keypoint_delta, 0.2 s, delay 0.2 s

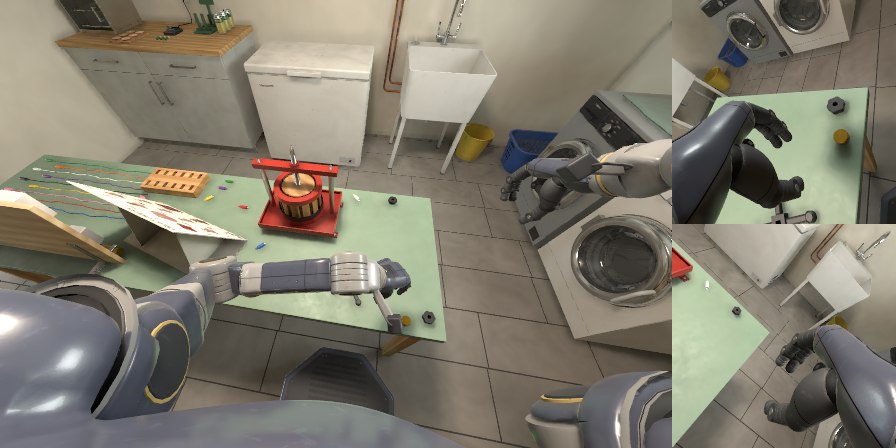R 357 338 286, 0 100 0, -2 0 100, 42, tips 15 18 124, 24 75 125, 6 75 125, -10 40 66, -22 39 60. L 136 574 191, 3 100 -5, -87 0 -49, 44, tips 15 -18 124, 23 -76 126, 6 -76 126, -10 -40 66, -21 -39 59. Base. Camera 1470, 0 81 59, 100 0 0

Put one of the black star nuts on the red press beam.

R500500500500500505500500496t500500500m500500500r500500499l500500500 L597550475496500519496499498t500500500i500500500r500500500l500500500
